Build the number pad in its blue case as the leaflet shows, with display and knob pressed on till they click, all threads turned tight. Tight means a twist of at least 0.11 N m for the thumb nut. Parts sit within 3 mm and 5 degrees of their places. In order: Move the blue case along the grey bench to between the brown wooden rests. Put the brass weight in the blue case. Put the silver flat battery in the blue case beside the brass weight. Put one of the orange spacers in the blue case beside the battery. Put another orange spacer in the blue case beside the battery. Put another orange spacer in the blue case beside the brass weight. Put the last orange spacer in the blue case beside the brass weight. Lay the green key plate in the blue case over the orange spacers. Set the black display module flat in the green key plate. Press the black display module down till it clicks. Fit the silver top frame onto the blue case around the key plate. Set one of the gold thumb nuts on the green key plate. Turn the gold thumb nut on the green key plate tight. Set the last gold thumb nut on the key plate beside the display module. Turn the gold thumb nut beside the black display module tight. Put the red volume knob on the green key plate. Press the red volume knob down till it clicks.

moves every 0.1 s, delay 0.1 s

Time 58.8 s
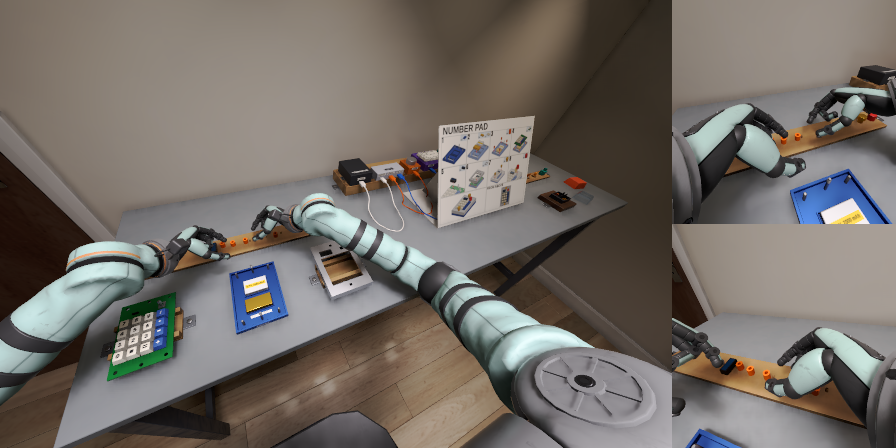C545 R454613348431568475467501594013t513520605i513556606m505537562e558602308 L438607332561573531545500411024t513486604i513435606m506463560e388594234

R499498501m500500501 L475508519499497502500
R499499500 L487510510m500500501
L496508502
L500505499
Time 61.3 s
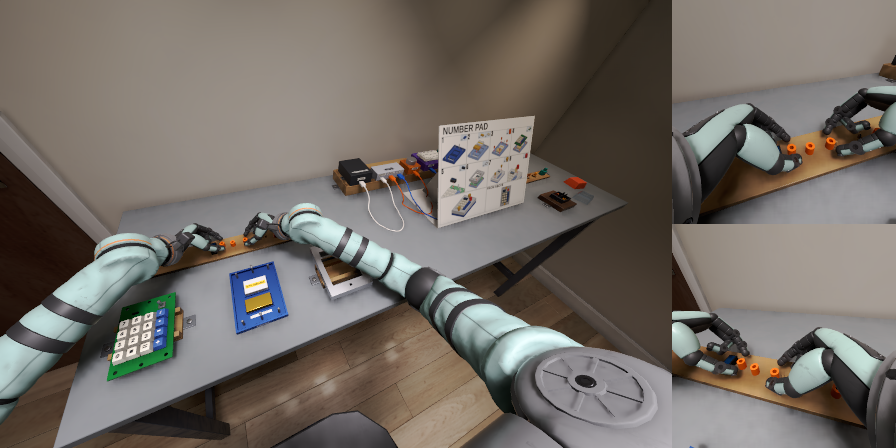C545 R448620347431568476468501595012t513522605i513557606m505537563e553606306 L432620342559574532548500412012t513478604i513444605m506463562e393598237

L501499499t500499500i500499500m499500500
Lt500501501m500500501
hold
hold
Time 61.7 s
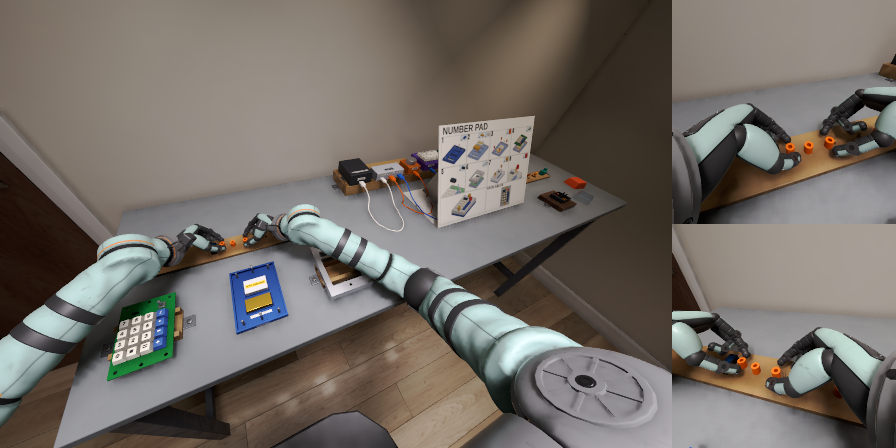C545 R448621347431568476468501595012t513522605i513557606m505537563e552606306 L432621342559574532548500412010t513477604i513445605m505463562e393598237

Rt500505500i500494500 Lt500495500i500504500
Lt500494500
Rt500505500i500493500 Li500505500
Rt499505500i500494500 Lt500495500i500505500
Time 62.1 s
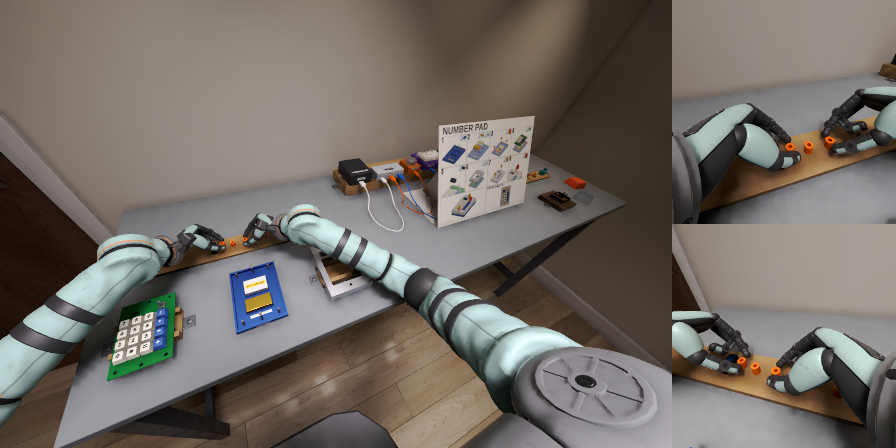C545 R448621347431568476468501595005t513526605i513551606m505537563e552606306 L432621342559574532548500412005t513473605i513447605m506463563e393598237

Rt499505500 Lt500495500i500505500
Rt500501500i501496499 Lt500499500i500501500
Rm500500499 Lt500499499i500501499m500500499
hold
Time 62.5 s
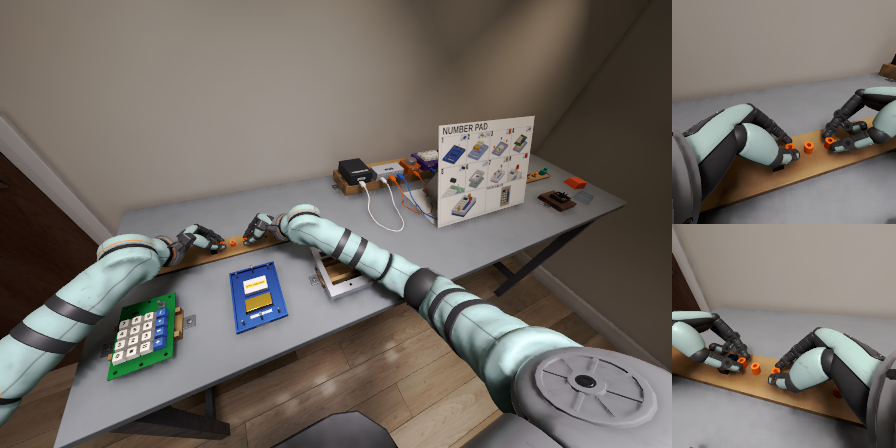C545 R448621347431568476468501595002t513527605i513549606m505537563e552606306 L432621342559574532548500412003t513472605i513449606m506463563e393598237

R500496499i500498499m500500498 L500496499m500500498
R500491499 L501492499
R503488497 L503488497500501501500
R506489493 L505488493
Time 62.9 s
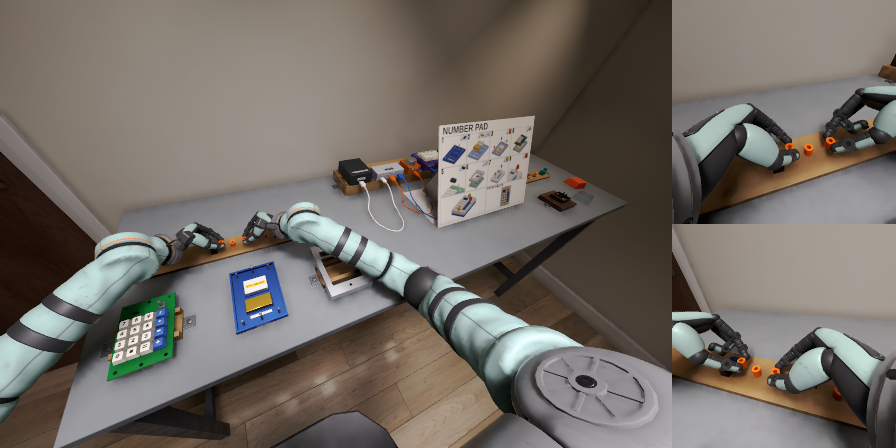C545 R448619347431569476468501595003t513526605i513548605m505537561e552605306 L433619342559574532548500412003t513472604i513449605m506463561e393598237

R514490485 L511490484500501500500
R524492475500499500500 L520492472500502500500e494502487
R530493469500498500500 L525493465500503500500
R532494467500497500500 L527493463500504500500
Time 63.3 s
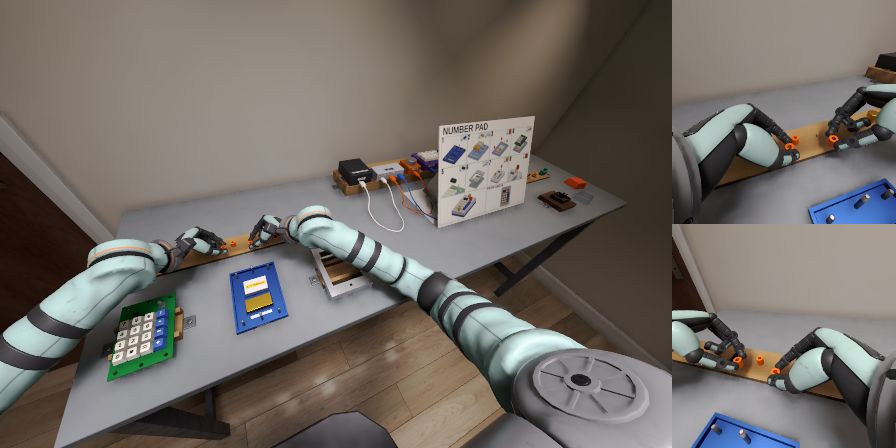C545 R455616339431569476467500595003t513526605i513548605m505537561e559607304 L439615333559575531546500411003t513472604i513449605m506463561e391598234

R528496471 L524495468500503499500
R520497479 L517497476500502499500
R512500486 L511499485499502500500
R506502493500499500500 L505502493
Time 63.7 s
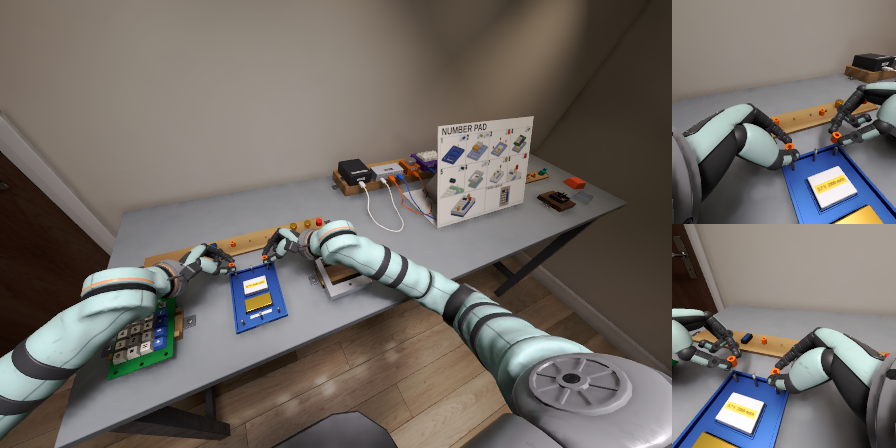C545 R466614329432568475466500594003t513526605i513548605m505537561e571609300 L447614321560574529543500410003t513472604i513449605m506463561e389601228

R502503497 L502503497
R500502499 L501502498
R500500499 L501501499
hold
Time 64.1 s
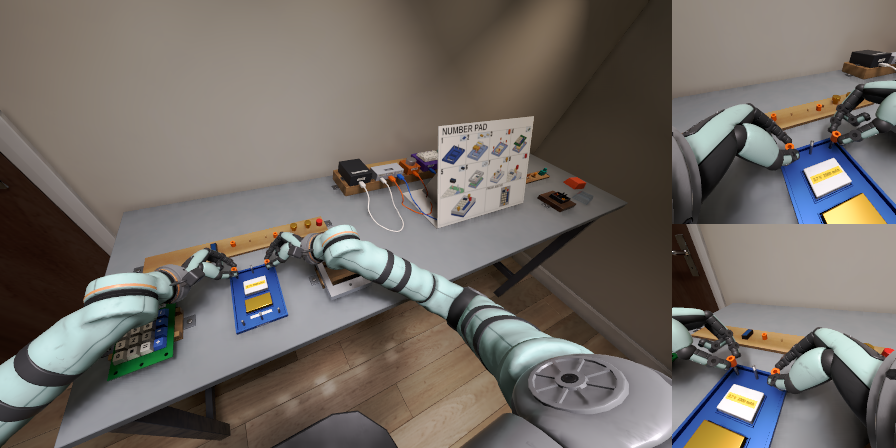C545 R467616328432569474465500594003t513526605i513548605m505537561e573610298 L448616320560575528542500409003t513472604i513449605m506463561e390602227

hold
hold
R500500500499499500500 L500499499
hold
R500499500499500500500 L500500499
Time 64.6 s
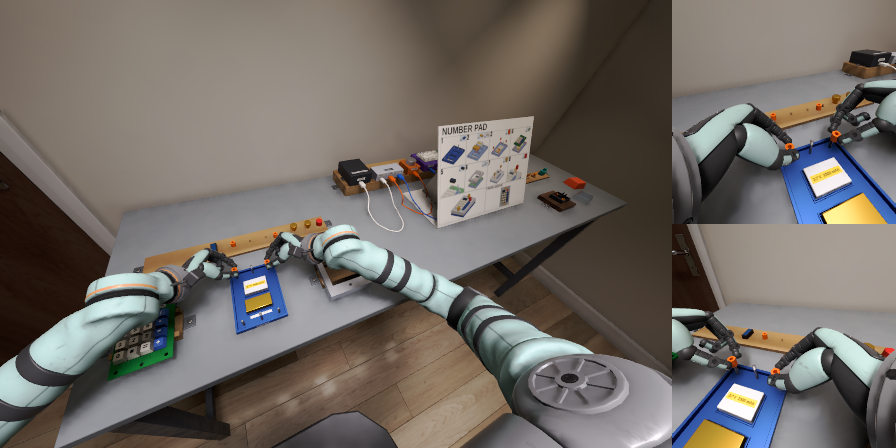C545 R466616328432568473464501593003t513526605i513548605m505537561e573610298 L448616320560575528542500409003t513472604i513449605m506463561e390602227

R500499500 L500500499501500499500
R500499500
hold
L501499500
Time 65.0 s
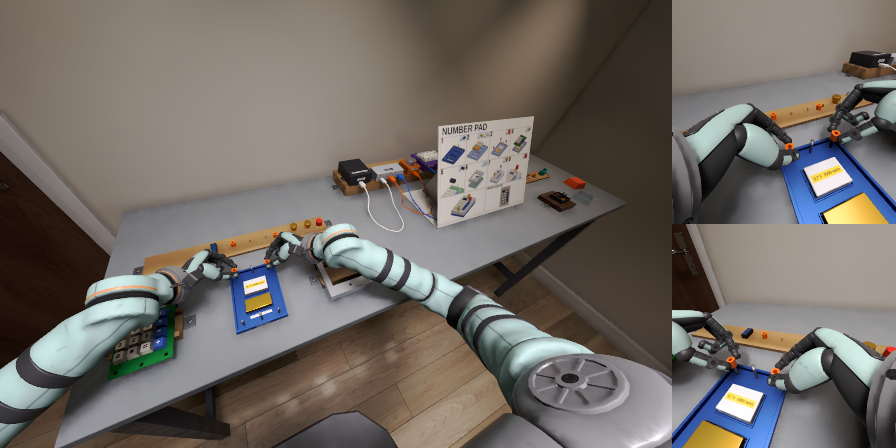C545 R466617329432568473464502593003t513526605i513548605m505537561e573610299 L448616320561574528542500409003t513472604i513449605m506463561e390602227

hold
hold
hold
R500502499499500500500 L500502498500500501500
R500505499498500499500 L500505498
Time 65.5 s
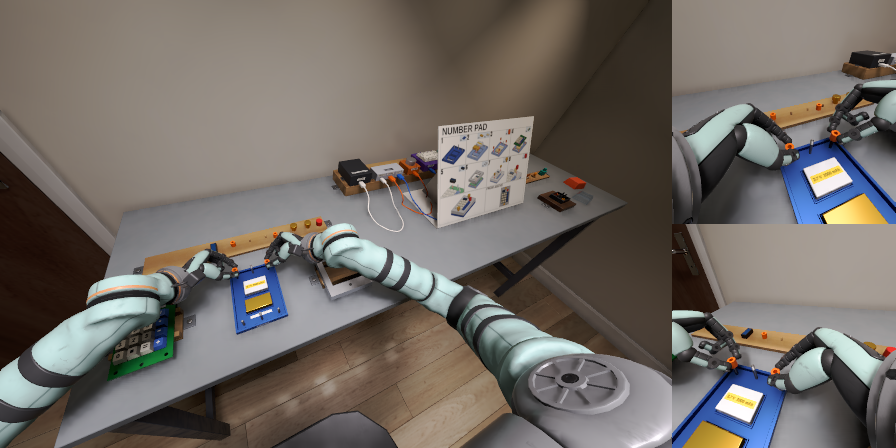C545 R466617329432568473464502593003t513526605i513548605m505537561e573610298 L448617320561574528542500409003t513472604i513449605m506463561e390603227

R500507499 L500507499
R500507499499500500500 L501507500
R500505499 L501505499
R501503499t500502499i500499500 L500503499
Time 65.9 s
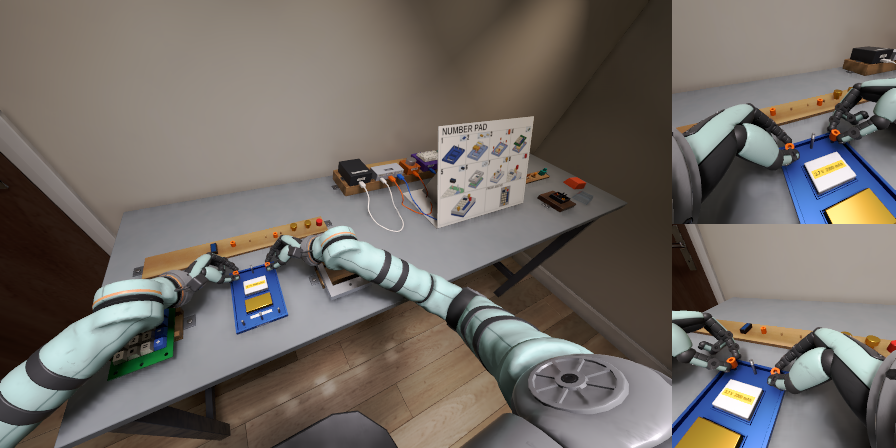C545 R466620328433568471464504593003t513527605i513548605m505537561e573610298 L448620320561574528542500409003t513472604i513449605m506463561e391604226

hold
R500499499
L500499499
hold
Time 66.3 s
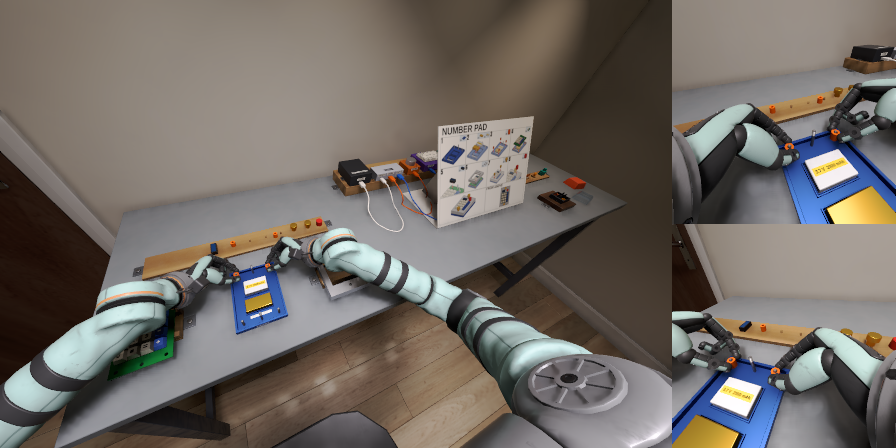C545 R466621329432568471464504593003t513527605i513548606m505537561e573611297 L448621320561574528542500409003t513472604i513450605m506463561e391604226

hold
Rt500501500
Rt500501500i500501500 L501498499t500499500
Rt500499500 Lt500501500i500499500
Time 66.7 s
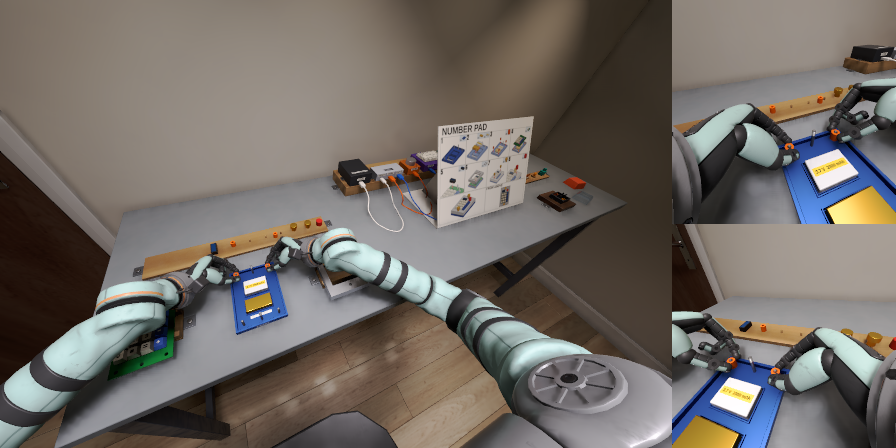C545 R466621329432568471464504593003t513527605i513548606m505537561e573611297 L448621320561574528542500409003t513472604i513450605m506463561e391604226

R501497500t500498500i500502500 L500497500t500502500i500498500
R501491501t500497500i499503500 L498490502t500503500i500497500
R501485506500500501500t500497500i499504500 L494484508501499498500t500504500i500496500
R505486522501501502500t500495500i499508500m500500501 L482486523502498494500t500503500
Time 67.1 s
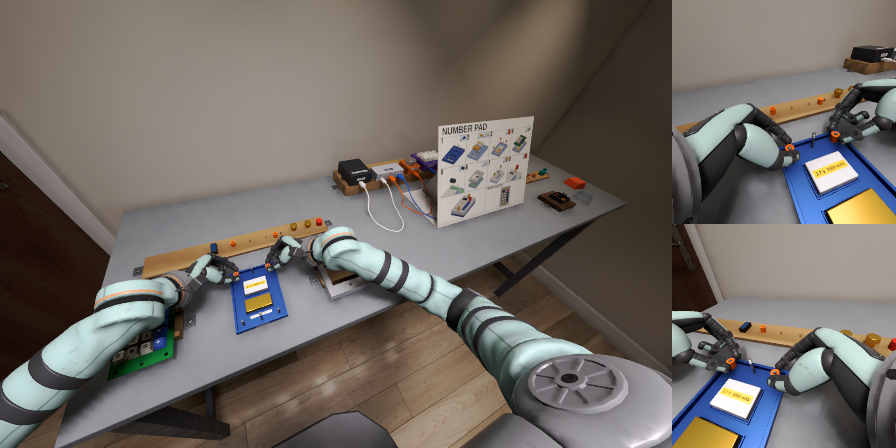C545 R466619329432568471464504593006t513524605i513550606m505537561e573609299 L448618321561574528542500409007t513475604i513448605m506463561e390603227

R508490538501502504500t500498500 L472490536504497492500t500502500
R510493545500502504500i500504500m500500501 L472493537505496492500m500500501
R510494544500502504500m500500501 L477495530504496493500i499499500
R508494533501502504500 L485496519503498495500t500501500i499499500
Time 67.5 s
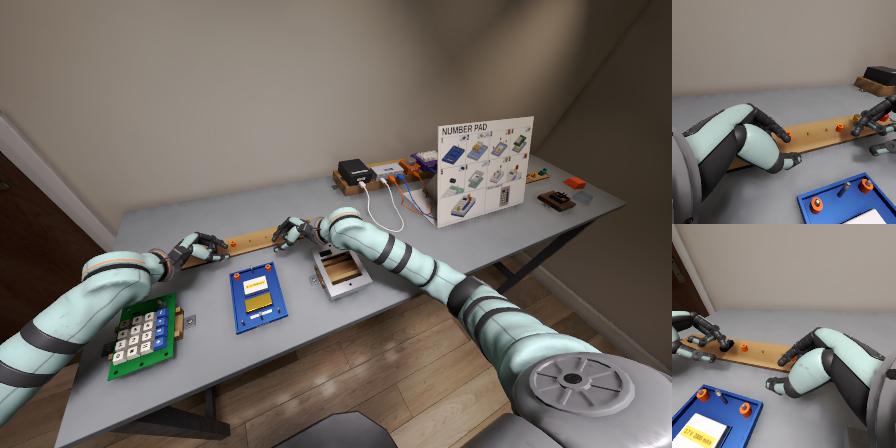C545 R469616344429565473466503594012t513522605i513556606m505537562e574605303 L438615334567566534546500411010t513477604i513445605m506463561e390600231

R506495521501502502500 L492496510502499498500i500499500m500500501
R503497512 L496497504501499499500
R501497506 L498498501
R501498503500501501500 L499499500
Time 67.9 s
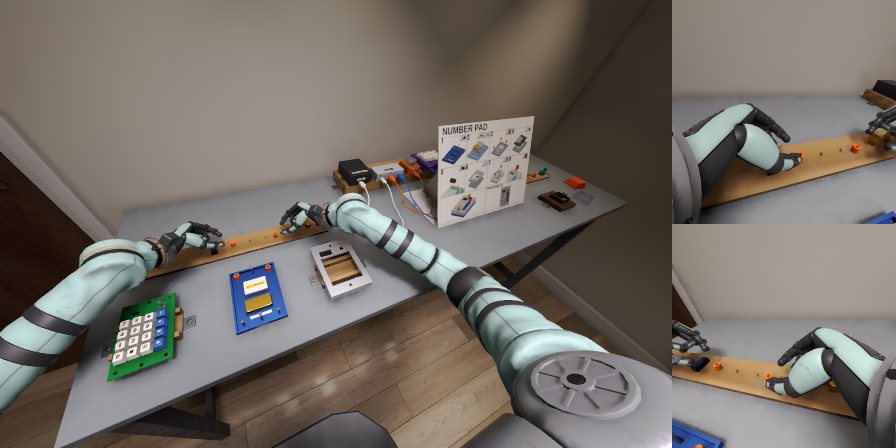C545 R471614355426562474468501595012t513522605i513556606m505537562e574601305 L433614340569562537547500412011t512477604i513444605m506463562e391599233

R501499501
hold
R500498499
L500498499
hold
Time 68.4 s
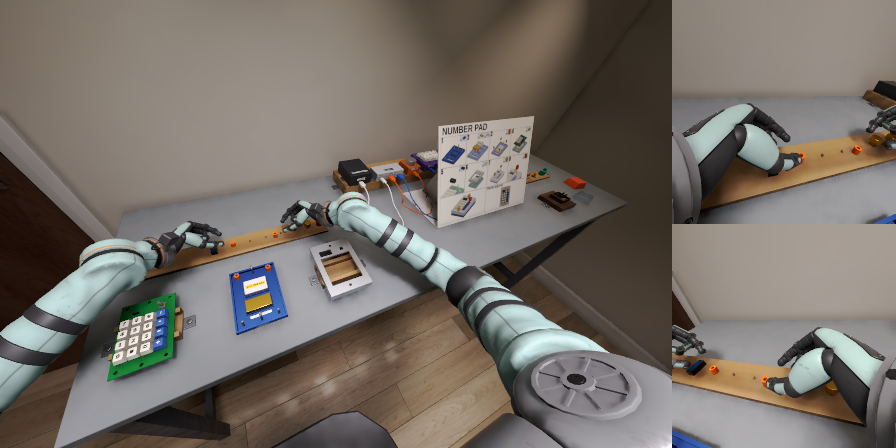C545 R472614356425562475469501595012t513522605i513556606m505537562e574601306 L433614341569562537548500412011t512478604i513444605m506463562e391599234

hold
R496504498501499500500 L504504501
R491510496 L508510504
R489512496 L510513505
R490511496 L510512504
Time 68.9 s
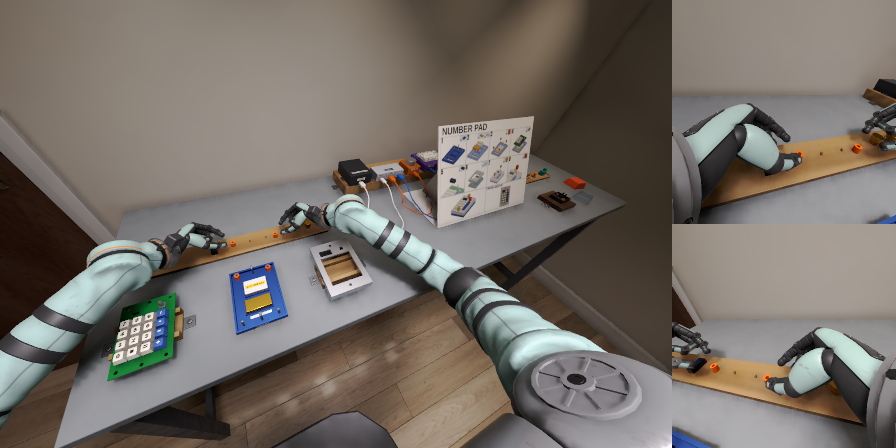C545 R469617355426562475468500595012t513522605i513556606m505537562e571604305 L435617342569562537548500412011t512478604i513444605m506463562e394601235

R493507497 L507508502501499500500
R496504497 L504504501
R498501497
R499500498 L502499499
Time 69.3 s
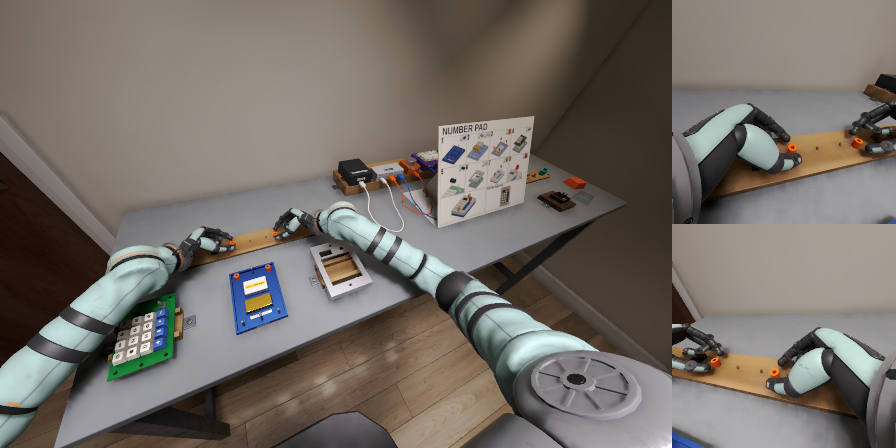C545 R466621354426562475468500595012t513522605i513556606m505537562e569605304 L438621344569562538548500412011t512478604i513444605m506463562e396603236

hold
R500499499 L501499499
hold
hold
hold
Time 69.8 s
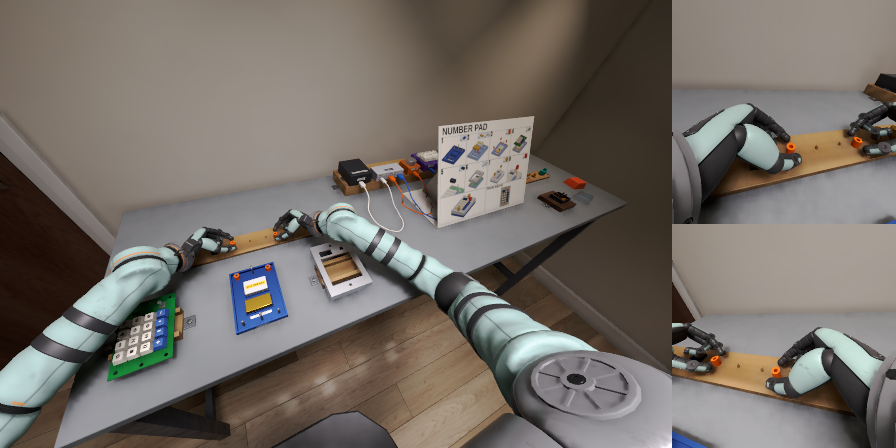C545 R466621354426562475468500595012t513522605i513556606m505537562e569605304 L438621344569562538548500412011t512478604i513444605m506463562e396603236

Rt500506500i500494500 Lt500495500i500503500
hold
Rt500506500i500494500
Rt500505500i501495500 Lt500496500i500503500
Rt500502499i500497499 Lt500496500i500503500
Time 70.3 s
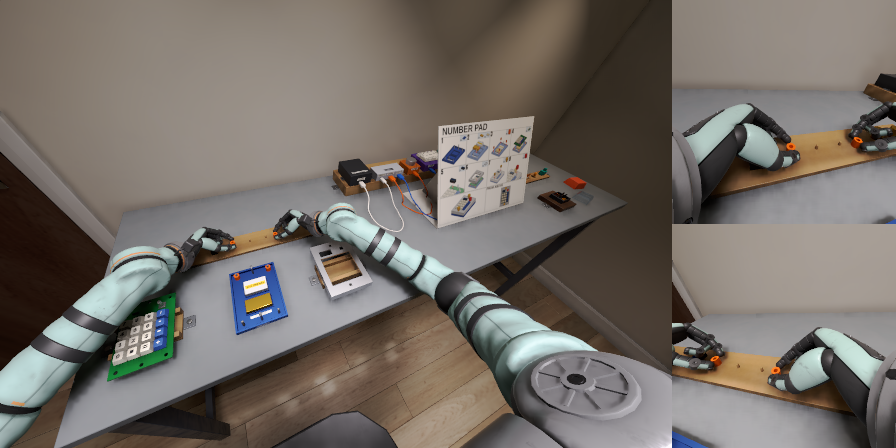C545 R466621354426562475468500595004t513527605i513551606m505537562e569605304 L438621344569562538548500412005t513473604i513447605m506463562e396603236

Rm500500499 Lt500496500i500503500
Ri500498499 Lt500501500i500504500
Lt500499500i500500499
R500496499m500500499 L500496499m500500499
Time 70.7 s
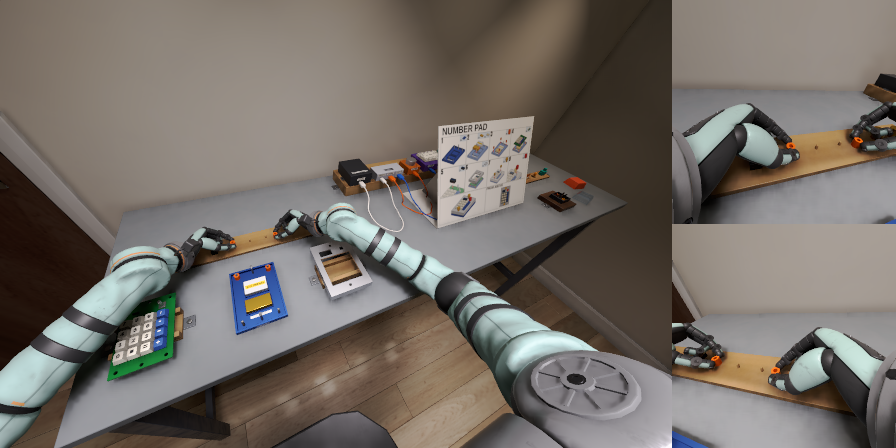C545 R466621354426562475468500595003t513528604i513549605m505537562e569605304 L438621344569562538548500412003t513472605i513449605m506463562e396603236

R500491499 L500491499t500498499i500499500
R501488495 L501486497t500498499
R502489489 L503483494i500501500
R505491478 L508485483500501500500
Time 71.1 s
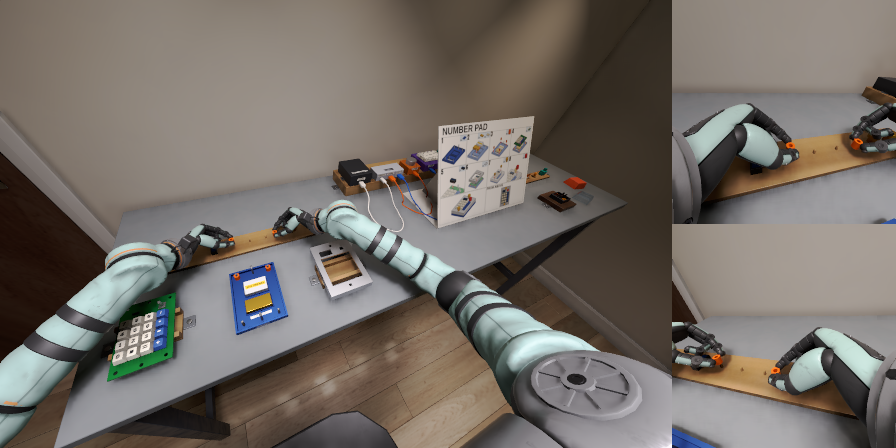C545 R466618352426562475468500595003t513528604i513549605m505537561e570605304 L439616342569562538548500412003t513471604i513448605m506463561e395602236

R508493464500499500500e513512485 L514491466500502500500
R510495454 L519494454500502500500
R511496450 L520495451500502500500e493509471
R511496450500498500500 L520496452500502500500
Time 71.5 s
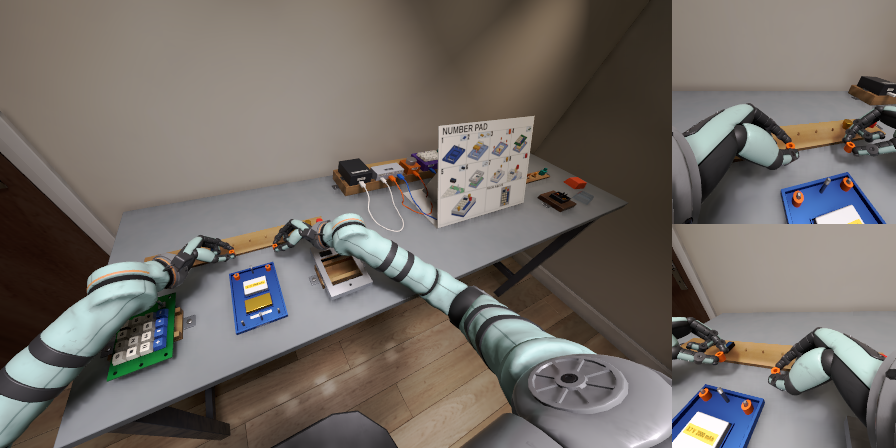C545 R471616334426562475467500595003t513527604i513549605m505537561e577611296 L446614325569562537546501411002t513471604i513448605m506463561e392606224

R511496451 L521497452499503499500
R511497451499498500500 L521497452
R511497450 L520496452500502500500
R510496455 L519498456500502500500
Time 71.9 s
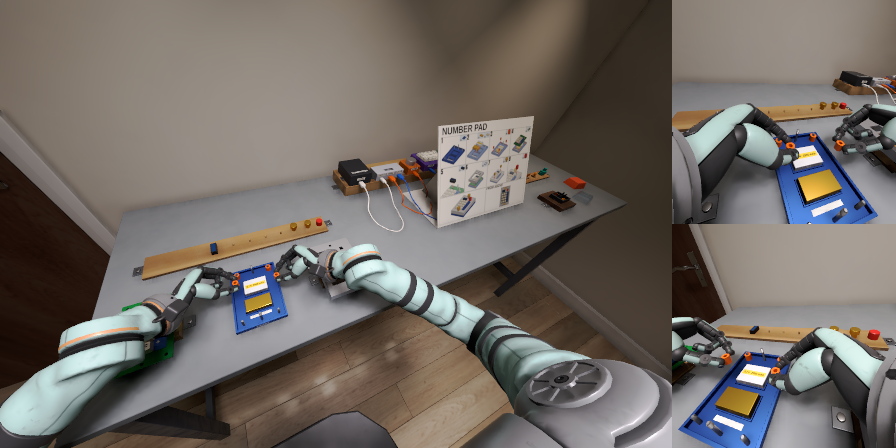C545 R475615313426562473466500594003t513527604i513549605m505537561e583616285 L454612304570562535544500410002t513471604i513448605m506463561e392611211

R508497463 L516501463499502500500
R505500474500498500500 L511504475499502500500
R503502487t501502500 L505507488
R501503495 L502507497
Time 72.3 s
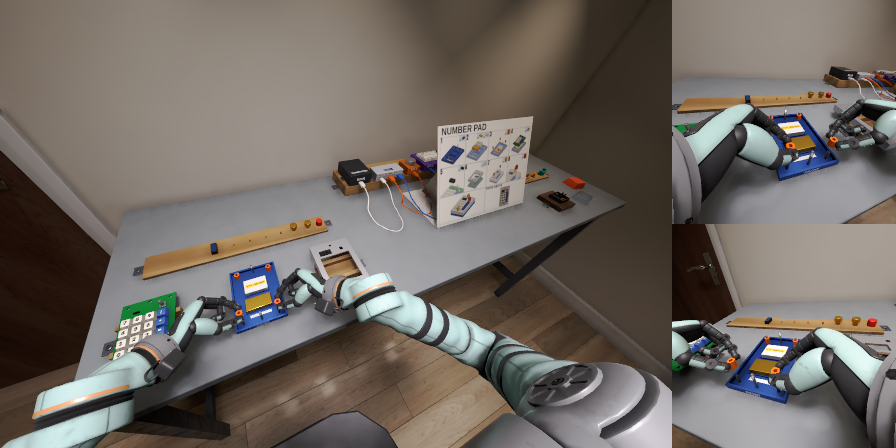C545 R478615302427562472465500593003t513527604i513549605m505537561e585619280 L459614294571562534543500410002t513471604i513448605m506463561e394613205

R500503498 L501504500
hold
R501500499 L500500499
hold
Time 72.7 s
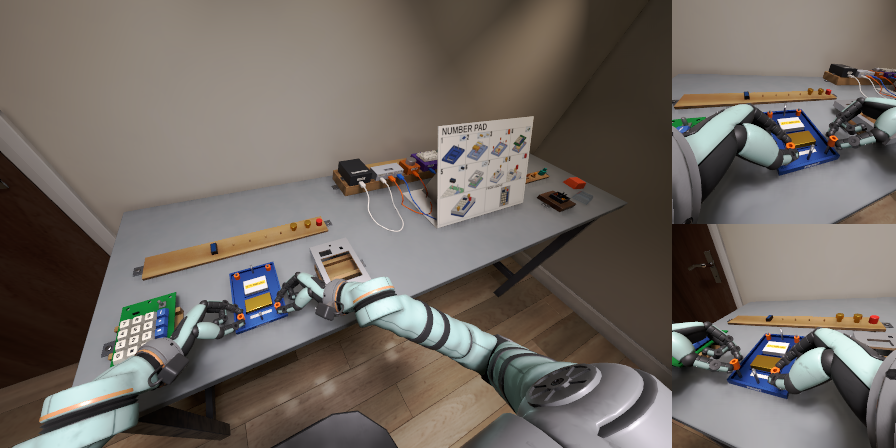C545 R478616301427562472464500593003t513528604i513549605m505537561e585619278 L459616293571562533542500409002t513471604i513448605m506463561e394614203

hold
hold
R500499500 L500499499501500500500
hold
R500500500 L501500498502500500500
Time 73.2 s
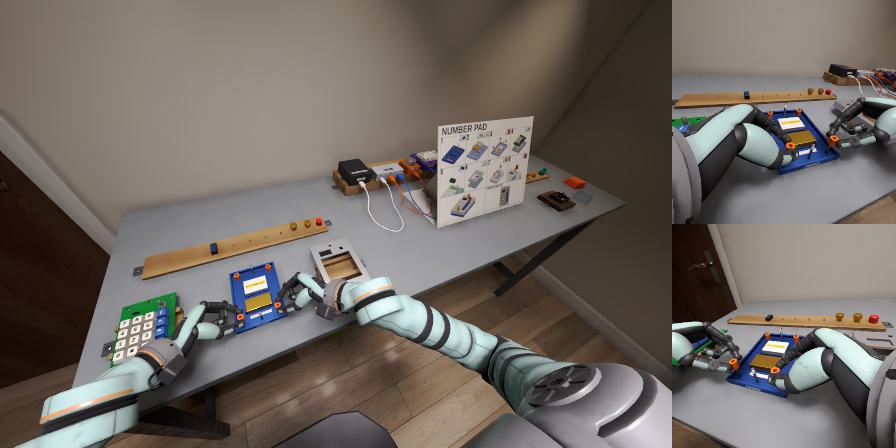C545 R478616302427562472464500593003t513528604i513549605m505537561e586619278 L459616293571562533542500409002t513471604i513448605m506463561e394614202

R500500500500500501500
L500499499501500501500
hold
hold
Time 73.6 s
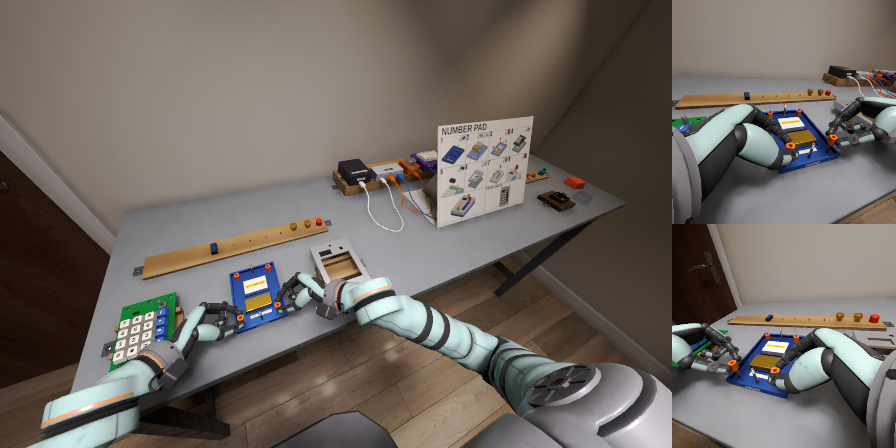C545 R478617302426561472464500593003t513528604i513549605m505537561e586619278 L459617293571562535542502409002t513471604i513448605m506463561e395614201

R500502499 L501502499501500500500
R500506499 L501505499
R501508499 L500507499
R501508499 L500508499
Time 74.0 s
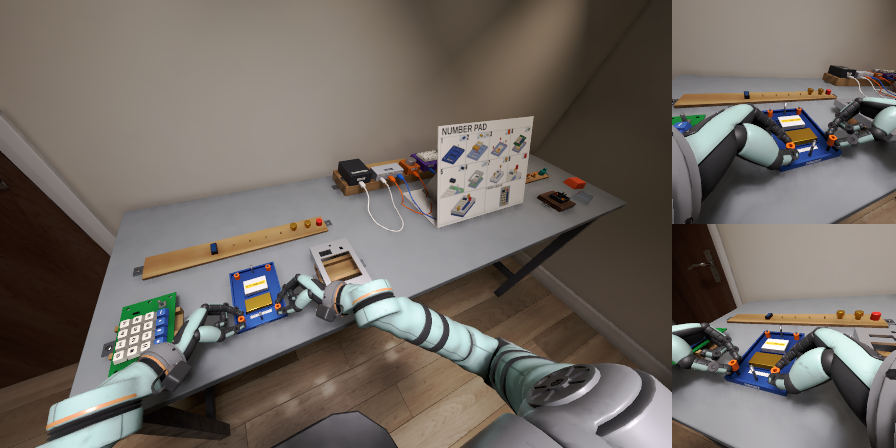C545 R478619302426561472464500593003t513528604i513549605m505537561e586619276 L459619293571561535542503409002t513471604i513448605m506463561e396615199

R500505499 L501506499
R500502500 L501503499
R501501500
hold
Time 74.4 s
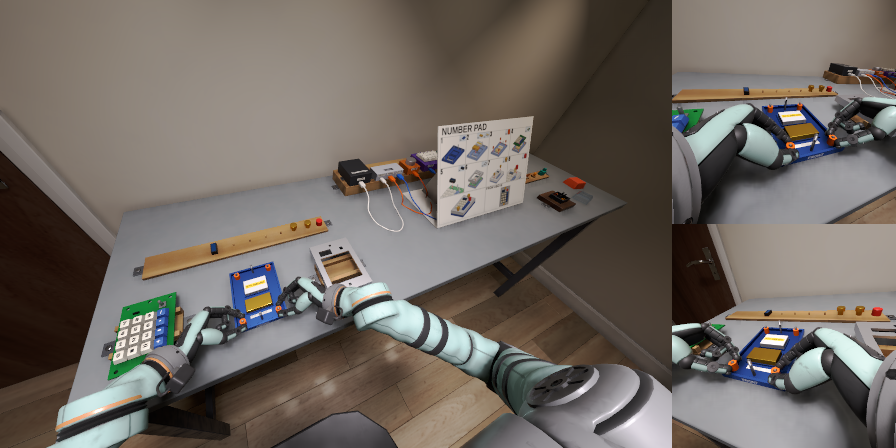C545 R478621302426561472464500593003t513528604i513549605m505537561e587620275 L459621293571561535542503409002t513471604i513448605m506463561e396616199

hold
Rt498501500 L500499500
hold
hold
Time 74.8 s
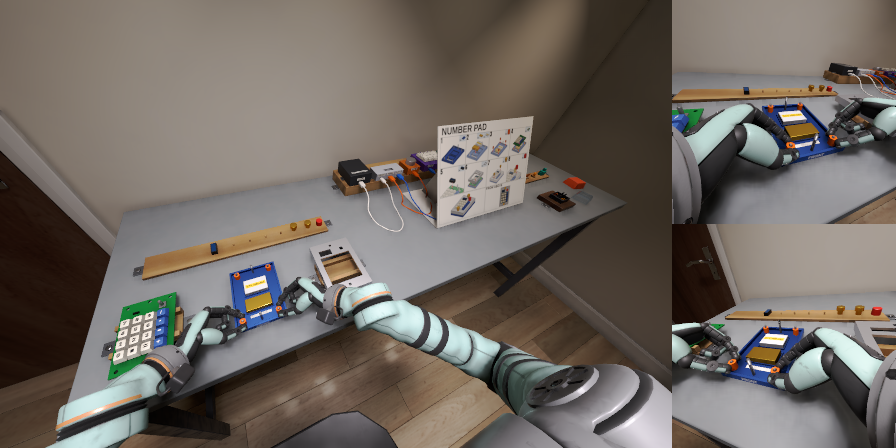C545 R478621302426561472464500593002t514528605i513549605m505537561e587620275 L459621293571561535542503409002t513471604i513448605m506463561e396616199

R500499499
Rt499501500i500499500 Li500501500
Lt499500500
R500498499t500499500i500501500 Lt500501500i500499500
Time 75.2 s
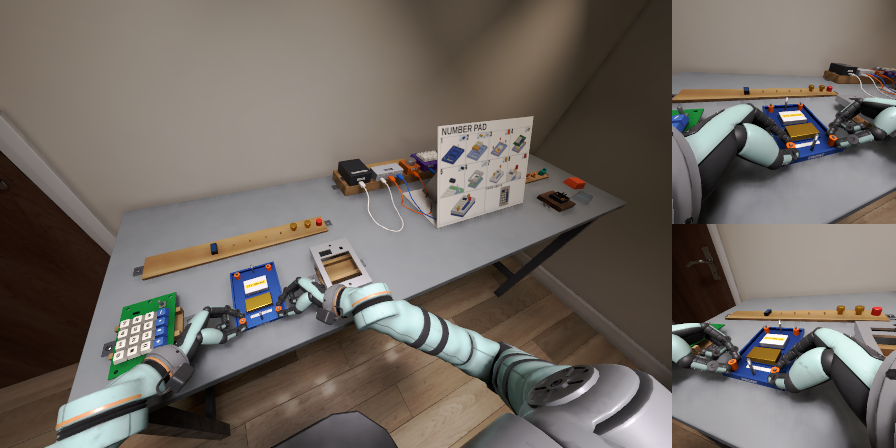C545 R478621302426561472464500593002t514528605i513550606m505537561e587620275 L459621293571561535542503409002t513471604i513448605m506463561e396616199

Rt500498500 L501498499t500502500
R500497499t500497500i500502500 L500497499t500503500i500498500
R502490500t500497500i499503500 L497490498500500501500t500503500i500497500
R506483503500498500500t500494500i500506500 L491484497500501502500t500509500i500492500e484486506
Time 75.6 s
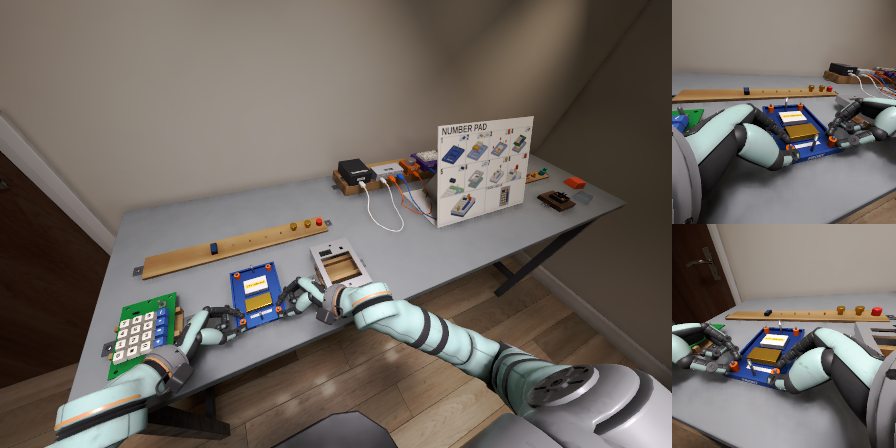C545 R478620302426561472464500593005t514526605i513551606m505537561e587620275 L459620293571562535542503409005t513473604i513447605m506463561e396616199

R518479510500492501500t500492500i500509500m500500501 L474484495499504504500t500514500i500486500m500500501
R530479517499487502500t499494500i500508500 L456487493497507507500t500518500i500482500
R529481517498487503500 L448488491496508509500t500520500i500481500
R522485513498491503500 L446487490496508509500t500520500i500481500
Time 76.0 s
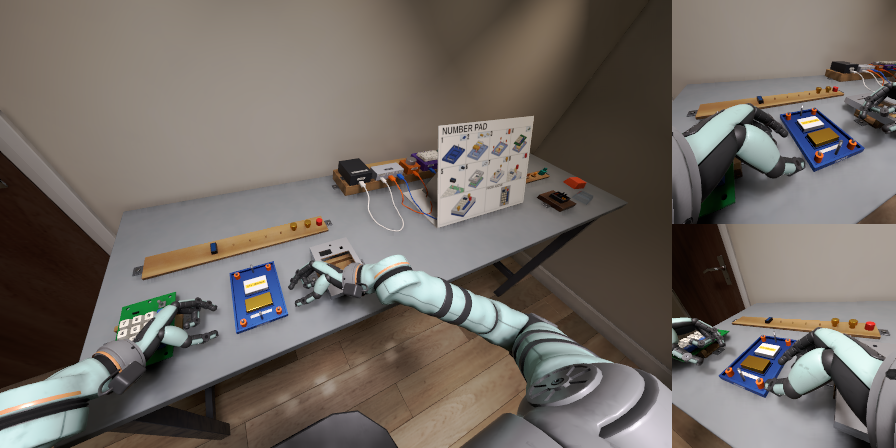C545 R488611308430559460450500587017t513519605i513560606m505537562e601602286 L442614290567570526534503406032t513491604i513428605m506463562e378594195

R514491507499495501500 L446488490495509508500t500519499i500483499
R507494503500497500500 L447488491496508508500t500514498
R504497502500498501500 L455489492497506507500t500508499
R502498501 L467492494498505506500
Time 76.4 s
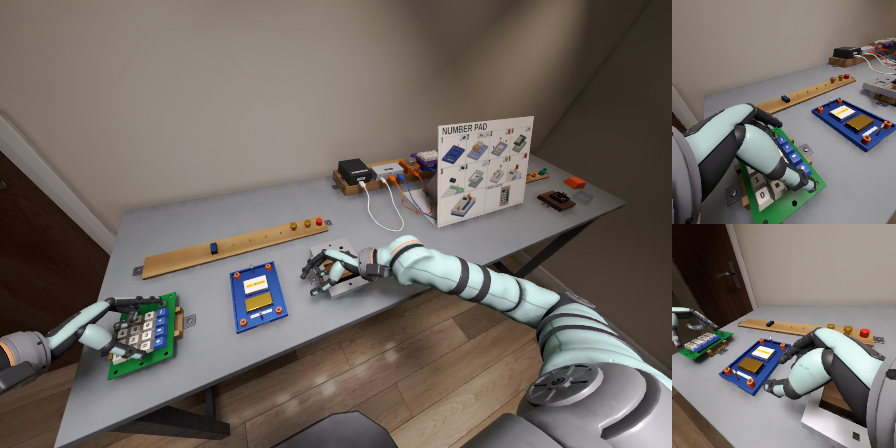C545 R492609310432558455445500584018t513518605i513561606m505537562e605595289 L421610286561577516523501403058t513509603i513412604m506463562e370569190

L480494496498503504500
R501499499 L489496497499502502500
L495498498
L498499498
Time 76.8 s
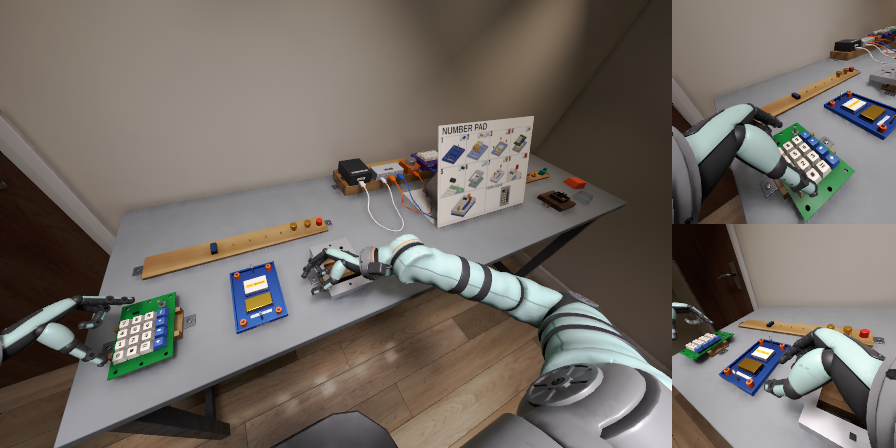C545 R493609310432557455445500584018t513518605i513561606m505537562e606594288 L413608285558581511519500402060t513511603i513413604m506463562e370559188

L499499499499500501500
hold
L501498499500500500500
hold
hold
